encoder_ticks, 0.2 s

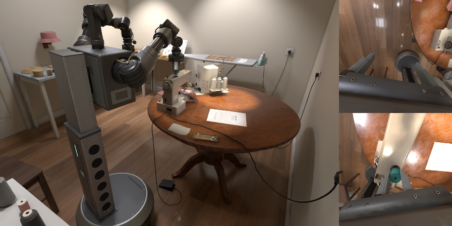R joints 118 -12 -129 53 -70 48 -71, 622 -25 1074, 0 0 -100, 71 -71 0, 26. L joints 140 42 -135 101 -75 32 140, 501 389 1113, 0 0 -100, 0 -100 0, 110. Torso joints 722. Base. Camera -447 -986 1448, 64 62 -45, 69 -72 0
3396,1915,578,2657,1256,2599,1244,26,3636,2522,513,3202,1189,2418,3637,110,722,0,0,2048

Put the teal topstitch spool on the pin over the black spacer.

3389,1921,585,2666,1258,2585,1251,20,3636,2522,513,3202,1189,2418,3637,110,722,0,0,2048
